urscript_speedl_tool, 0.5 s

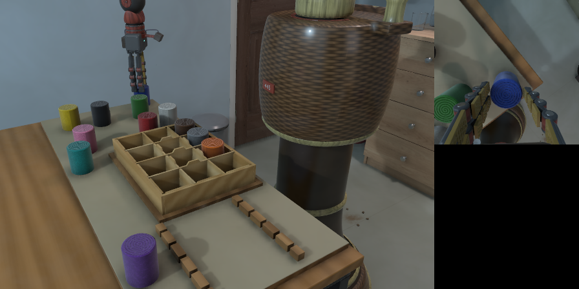R -274 402 1274, 0 100 0, 10 0 99, 59. Base. Camera 1257, 0 45 89, 100 0 0

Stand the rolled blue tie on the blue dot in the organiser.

speedl(in_tool([0.000, -0.001, -0.011, 0.00, -0.01, 0.00]), a=5)
rq_move(159)
set_base([0.000, 0.000, 0.000])
